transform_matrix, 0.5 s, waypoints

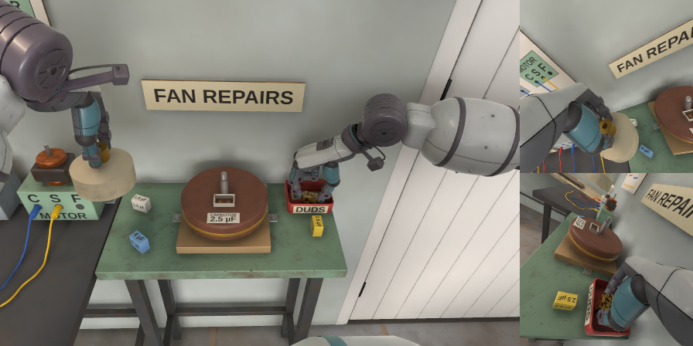R 687 111 838, 0 0 -100, 32 95 1, 18, tips 22 31 153, 23 82 154, 9 56 78. L 571 524 1051, -1 0 -100, -97 -25 1, 22, tips 19 -37 152, 34 -80 154, 9 -78 153. Base. Camera 75 273 1432, 75 -5 -65, -3 -100 4
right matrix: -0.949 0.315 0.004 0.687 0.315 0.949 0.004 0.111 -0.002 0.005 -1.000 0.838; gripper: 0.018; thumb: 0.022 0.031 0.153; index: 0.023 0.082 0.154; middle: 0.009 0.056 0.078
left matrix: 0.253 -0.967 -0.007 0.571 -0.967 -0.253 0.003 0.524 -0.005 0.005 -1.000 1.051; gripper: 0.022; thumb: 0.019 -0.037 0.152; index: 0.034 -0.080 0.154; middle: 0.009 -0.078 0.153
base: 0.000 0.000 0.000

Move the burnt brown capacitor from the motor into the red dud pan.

right matrix: -0.949 0.315 0.004 0.687 0.315 0.949 0.003 0.111 -0.002 0.004 -1.000 0.840; gripper: 0.022; thumb: 0.021 0.028 0.153; index: 0.023 0.085 0.154
left matrix: 0.253 -0.967 -0.007 0.571 -0.967 -0.253 0.003 0.524 -0.005 0.005 -1.000 1.052; gripper: 0.007; thumb: 0.022 -0.059 0.145; index: 0.032 -0.067 0.150; middle: 0.009 -0.068 0.149
